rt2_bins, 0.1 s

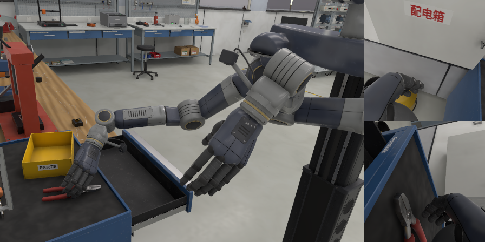R 637 -415 133, 65 -10 -75, 23 97 7, 66, tips 15 6 125, 21 87 125, 4 87 125, -12 88 122, -27 89 109. L 498 -4 417, 14 -60 -79, -79 -55 27, 96, tips 15 12 123, 21 -106 124, 4 -106 125, -13 -107 122, -28 -104 102. Camera 837 382 729, -55 -73 -41, -82 57 8

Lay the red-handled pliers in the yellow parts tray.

0 128 128 125 128 128 128 79 128 128 128 128 128 128 128 128 128 128 128 128 128 128 128 128 128 128 128 128 128 0 128 128 128 128 128 128 128 128 128 128 128 128 128 128 128
